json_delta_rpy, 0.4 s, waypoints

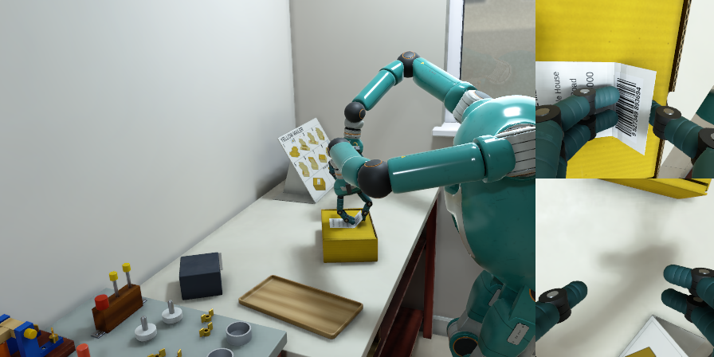R 449 -269 155, 13 5 -99, 93 34 14, 63, tips 0 -41 140, 12 40 141, -12 39 141. L 416 -49 90, -20 -2 -98, -98 -9 20, 17, tips 0 21 144, 12 -13 144, -12 -13 144. Base. Camera 393 1382 693, 20 -93 -30, -98 -18 -7

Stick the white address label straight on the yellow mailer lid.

{"right": {"position": {"x": 0.5, "y": 0.0, "z": 0.4}, "grip": 0.49, "thumb": {"thumb_x": 0.0, "thumb_y": 0.6, "thumb_z": -0.1}, "index": {"index_x": 0.0, "index_y": 0.1, "index_z": -0.3}, "middle": {"middle_x": 0.0, "middle_y": -0.8, "middle_z": 0.6}}, "left": {"position": {"x": -5.2, "y": -0.2, "z": 0.1}, "rotation": {"roll": 0.3, "pitch": -1.4, "yaw": 0.1}, "grip": 0.48, "thumb": {"thumb_x": 0.0, "thumb_y": 20.0, "thumb_z": 2.1}, "index": {"index_x": 0.0, "index_y": -27.0, "index_z": 2.4}, "middle": {"middle_x": 0.0, "middle_y": -27.6, "middle_z": 2.4}}, "base": {"forward": -0.2, "left": 0.2, "turn_left": 0.0}}
